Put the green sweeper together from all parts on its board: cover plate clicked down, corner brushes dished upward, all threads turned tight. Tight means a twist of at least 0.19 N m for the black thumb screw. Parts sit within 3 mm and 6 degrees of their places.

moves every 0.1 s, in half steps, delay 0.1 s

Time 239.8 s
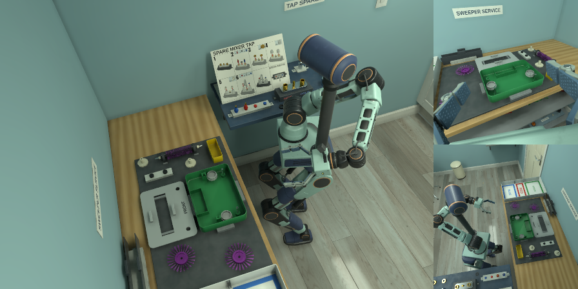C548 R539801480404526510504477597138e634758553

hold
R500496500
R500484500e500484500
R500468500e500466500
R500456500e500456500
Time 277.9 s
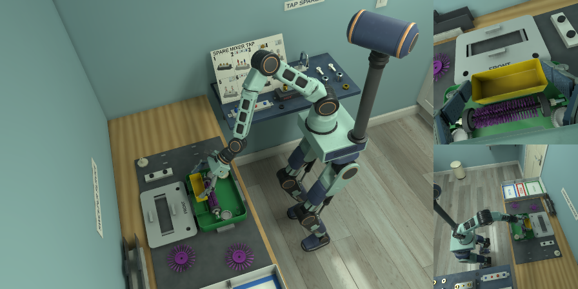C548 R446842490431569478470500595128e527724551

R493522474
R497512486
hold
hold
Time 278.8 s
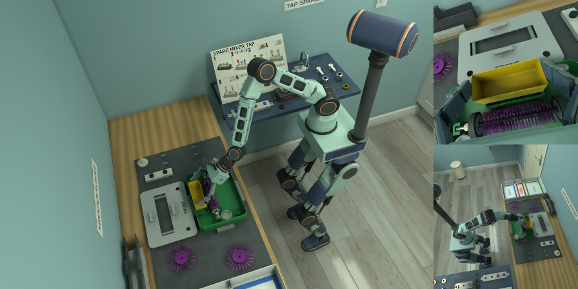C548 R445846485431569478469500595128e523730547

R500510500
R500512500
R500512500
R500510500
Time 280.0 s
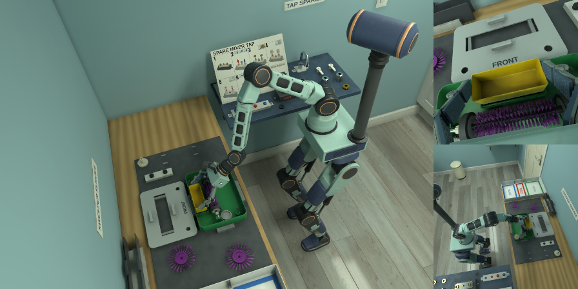C548 R445853485431569478469500595128e519735547

R500512500
R500510500
R500510500
R500510500e496508496
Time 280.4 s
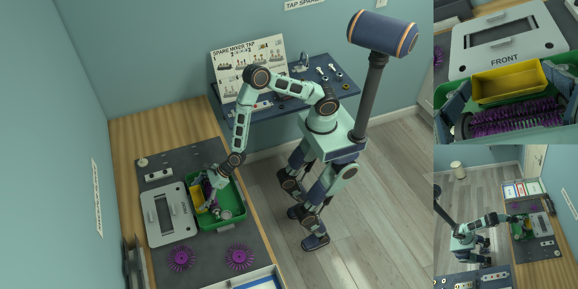C548 R445856485431569478469500595128e517737547

R500512500e496508496
R502512500e496508496
R502512500e494510500
R500510500e494510502
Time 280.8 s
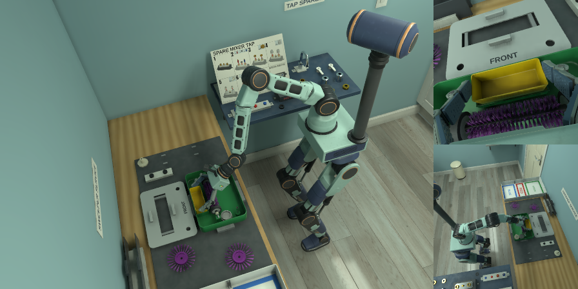C548 R445858485431569478470500595128e516739546

R500510500e494508500
R500506500e496504500
Re500502500
R500502500498500500500
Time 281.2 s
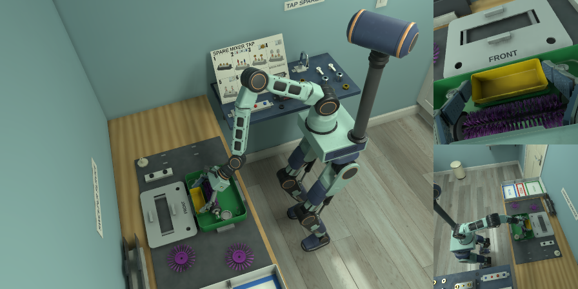C548 R445860485431569478469500595128e515740547

hold
R500502500500500500500
hold
R500502500500500500510
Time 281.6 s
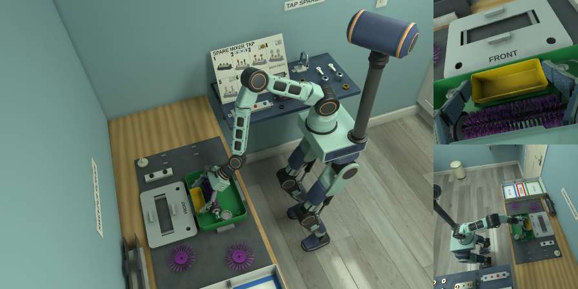C548 R445860485431568478469500595128e515741547

hold
hold
hold
R500496500
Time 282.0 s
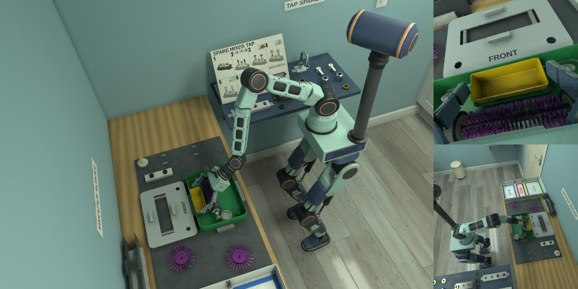C548 R445860485431568478469500595138e515741547

R500478500
R498456502500500500460
R485436515500500500460
R468432530500502500460
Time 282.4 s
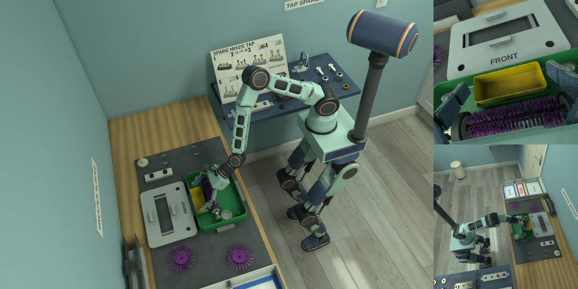C548 R445855485430568478469500595136e517737547

R443450551498504502460
R428478566498504502460
R418492575500504502460
R418490575500506504460
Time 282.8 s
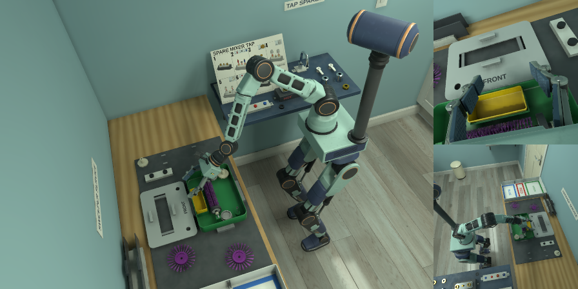C548 R433845495429567479472500596085e521731553

R420488573498506506500e485516527
R418488575498506506500e485520525
R418490577500506504500e483524525
R420490573498508504500e483526523
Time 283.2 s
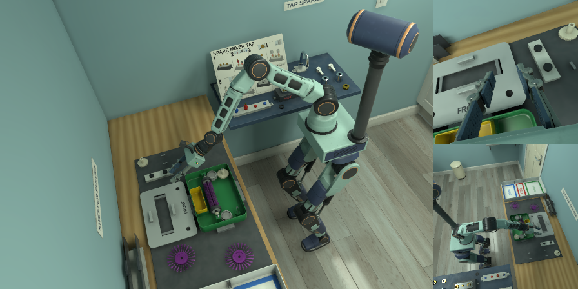C548 R415843511426565481476500597045e518735559

R420490573498508506500
R418490575500506506500
R420490573500506504500
R420488575498508504500
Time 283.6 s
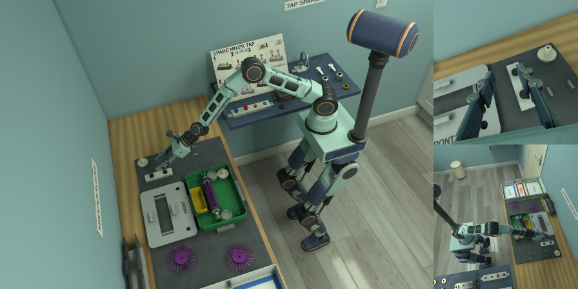C548 R397841527424563485480500598045e514741563

R420490573498506506500
R420492573500506506500
R424506568
R433522556500504504500
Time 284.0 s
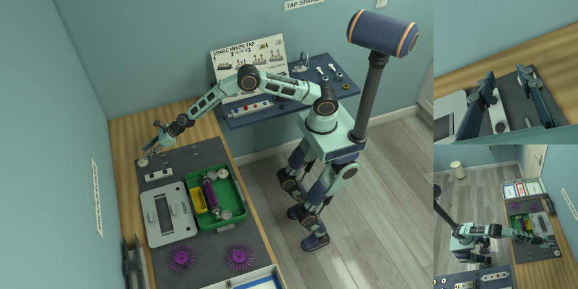C548 R379839544421560488485500599045e509751561

R460548534
R485564511
R498556502
R500538500
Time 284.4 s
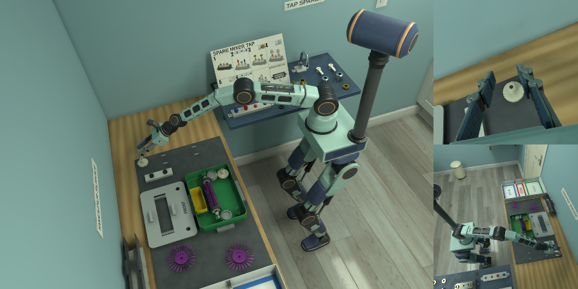C548 R369848552420559489486500599045e504767561

R500520500
hold
hold
hold
